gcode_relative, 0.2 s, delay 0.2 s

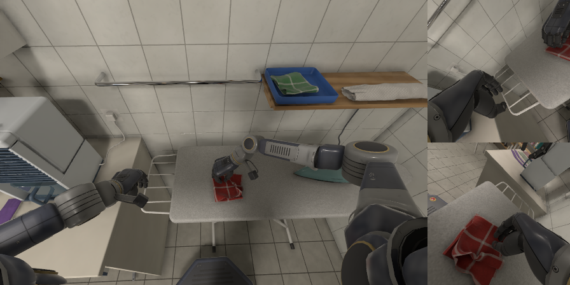R 458 -68 910, 0 -3 -100, -8 100 -3, 6, tips 15 36 125, 21 57 125, 4 57 126, -12 58 122, -27 60 109. L 369 222 1041, 3 0 -100, -99 13 -3, 24, tips 15 -27 124, 21 -67 125, 4 -67 126, -13 -67 121, -28 -69 109. Base. Camera 111 -4 1587, 64 -4 -77, -7 -100 0

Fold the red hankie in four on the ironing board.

T1 G91 G1 X-0.1 Y-0.5 Z-6.1 A0.0 B0.0 C0.0 S6.0
T2 G91 G1 X0.0 Y0.0 Z0.0 A0.0 B0.0 C0.0 S25.0
